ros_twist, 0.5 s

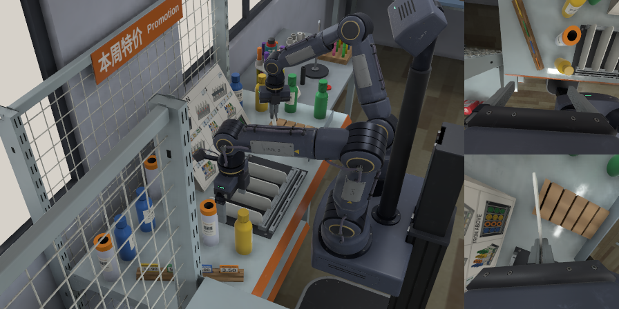R 471 -293 128, 0 0 -100, -87 -49 0, 3. L 335 346 291, 0 0 -100, 0 -100 0, 110. Base. Camera -113 1234 1278, 35 -69 -64, -90 -43 -2

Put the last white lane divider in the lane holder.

right_twist: {linear: {x: -0.067, y: 0.147, z: 0.006}, angular: {x: 0.00, y: 0.00, z: 1.00}}
right_gripper: {position: 0.000}
left_twist: {linear: {x: 0.000, y: 0.001, z: 0.000}, angular: {x: 0.00, y: 0.00, z: 0.00}}
left_gripper: {position: 0.110}
cmd_vel: {linear: {x: 0.000, y: 0.000}, angular: {z: 0.000}}
